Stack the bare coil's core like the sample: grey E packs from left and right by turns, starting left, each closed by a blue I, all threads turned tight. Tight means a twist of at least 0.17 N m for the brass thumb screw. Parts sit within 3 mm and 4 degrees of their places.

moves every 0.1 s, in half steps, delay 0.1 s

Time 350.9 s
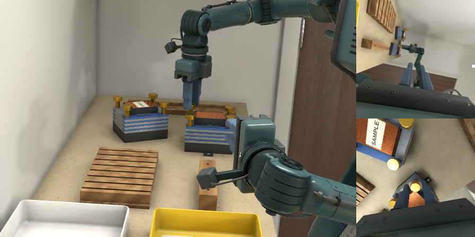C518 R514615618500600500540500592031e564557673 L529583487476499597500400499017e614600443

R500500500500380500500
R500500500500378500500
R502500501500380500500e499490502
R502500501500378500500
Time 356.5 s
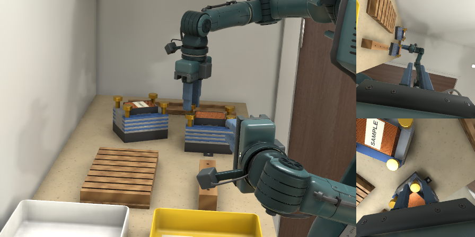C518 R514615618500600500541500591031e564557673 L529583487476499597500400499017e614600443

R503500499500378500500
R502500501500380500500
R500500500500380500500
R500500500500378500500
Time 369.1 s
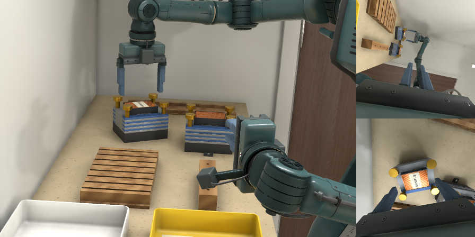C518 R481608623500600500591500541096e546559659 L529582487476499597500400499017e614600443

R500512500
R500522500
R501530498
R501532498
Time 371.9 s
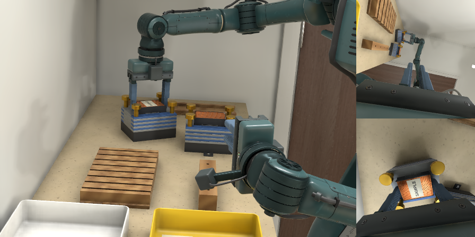C518 R487619626499600499591501542077e553562664 L528583487476499597500400499017e614600443

R555490536502504497500
R555490533
R549492530503504499500
R540492523501504498500
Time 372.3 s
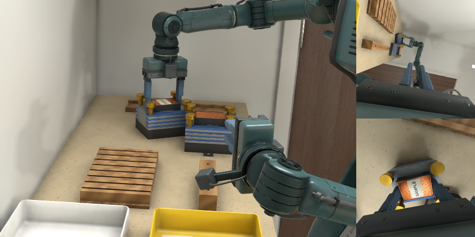C518 R497619632499600499592501540077e563558672 L528583487476499597500400499017e614600443

R530492517
R519492511
hold
hold
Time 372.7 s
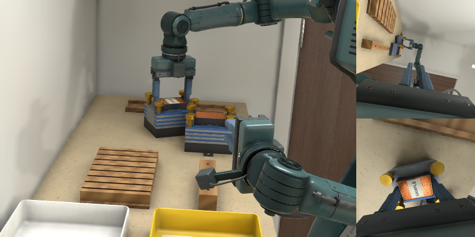C518 R501619634500600500592500538077e565557674 L528583487476499597500400499017e614600443

hold
R510492506500504500500
R517492510500506500500
R530494517500510500500
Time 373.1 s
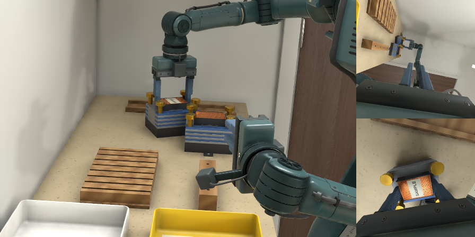C518 R501619635500600499593500537077e566557674 L528583487476499597500400499017e614600443

R540494523501512498500
R553494528502516497500
R560494527501516498500
R566494526502518497500
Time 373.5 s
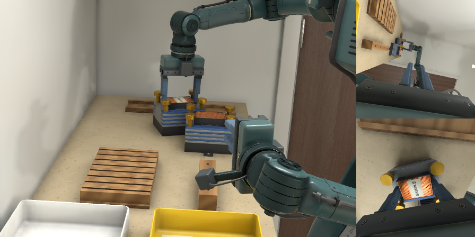C518 R507619638498600499596502528077e571554677 L528583487476499597500400499017e614600443

R565494523502518497500
R564494520500516496500
R566494517500516496500
R567494515500518496500
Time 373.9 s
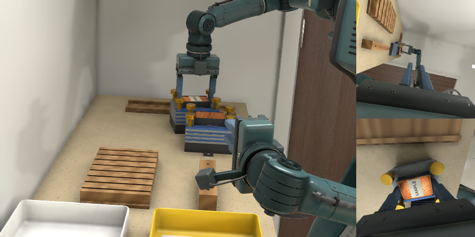C518 R518619643498600500599502516077e580547681 L528583487476499597500400499017e614600443

R568494511500518496500
R567496508500518496500
R563496503500516496500
R555498501501514494500
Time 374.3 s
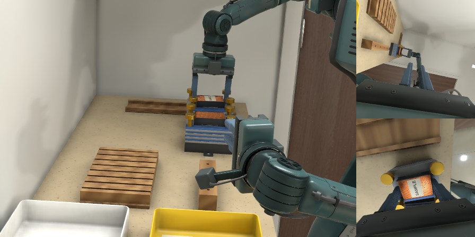C518 R528619645497600500600503503077e589539683 L528583487476499597500400499017e614600443

R542500499498510495500
R531500497
R523500497
hold
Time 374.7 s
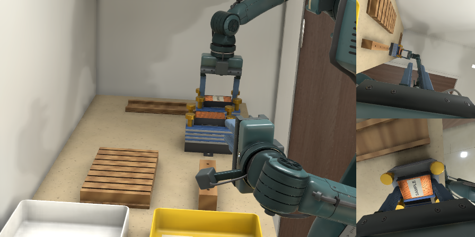C518 R533619645499600500600501498077e592535683 L528583487476499597500400499017e614600443

hold
hold
R510502499501502498510
hold
hold
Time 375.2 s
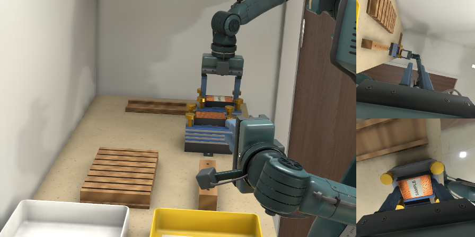C518 R534619645499600500600501498083e592535683 L528583487476499597500400499017e614600443

hold
R500498500
R501494498
R500486500
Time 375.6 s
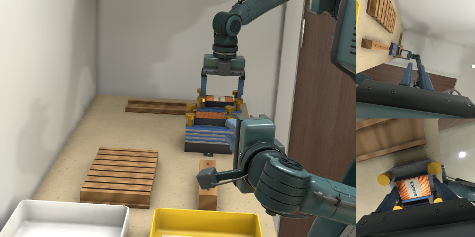C518 R535619645500600500600500497087e592535683 L529583487476499597500400499017e614600443

R500474500
R503460499e516496500
R507446499
R512432500
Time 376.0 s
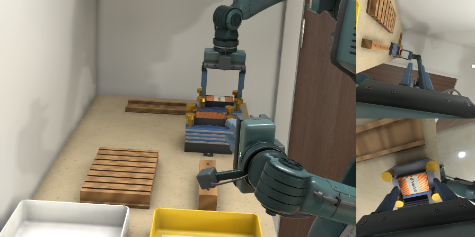C518 R535614645500600500600500497087e594534684 L529583487476499597500400499017e614601443

R521422500
R531420499
R537414500
R539416499e550482494
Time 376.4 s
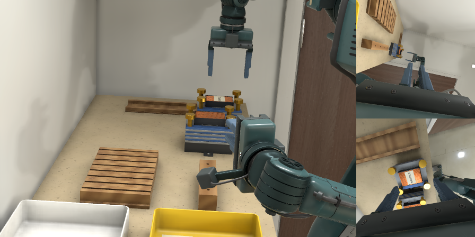C518 R540596645499600500600501497087e606527682 L529582487476499597500400499017e614601442

R535428499e542488494
R529444498
R519462499
R512476500
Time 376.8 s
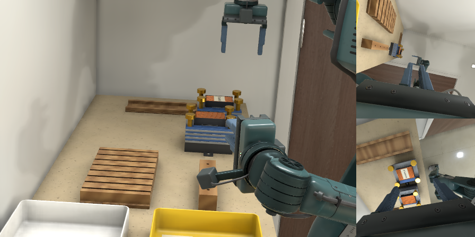C518 R547581644499600500600501497087e613525681 L529583487476499597500400499017e614600443

hold
hold
hold
R500500500
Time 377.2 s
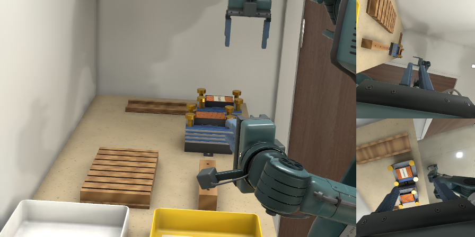C518 R548579644500600500600500497087e614524681 L529583487476499597500400499017e614600443

hold
hold
hold
hold
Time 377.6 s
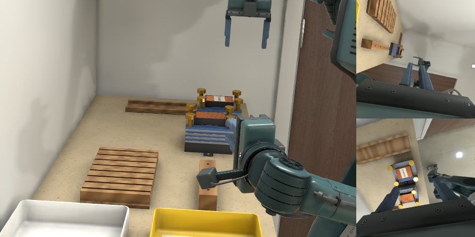C518 R549579644500600500600500497087e614524681 L529582487476499597500400499017e614600443

hold
hold
hold
hold
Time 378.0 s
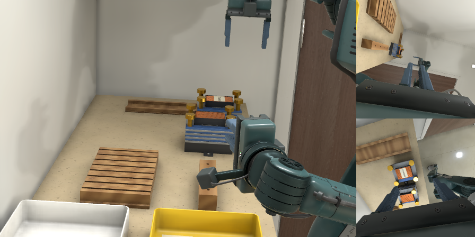C518 R548579644500600500600500497087e614524681 L529582487476499597500400499017e614600443

done
